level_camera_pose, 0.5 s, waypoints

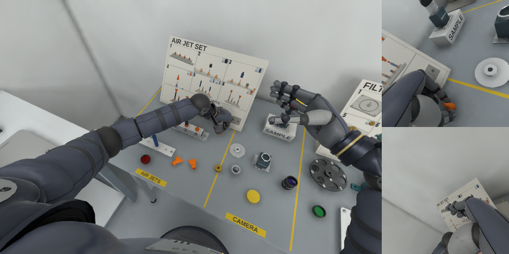R 186 276 269, -94 3 35, 35 6 94, 96, tips 15 -12 123, 21 106 124, 4 106 125, -13 107 122, -28 104 102. L 130 622 434, 0 100 0, -90 0 -43, 4, tips 15 -32 125, 16 -58 127, 6 -44 74, -10 -40 66, -22 -39 59. Base. Head 16 54. Camera 1501, 0 81 59, 100 0 0
R547569317406503535535506594096t500500500i500500500m500500500r500500500l500500500 L533656358500600500410500457004t500500500i500500500m500500500r500500500l500500500 B500500500 E500500

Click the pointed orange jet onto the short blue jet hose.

L532655358500600500410500457000t501485495i502515494m500500495r500500495l501500497
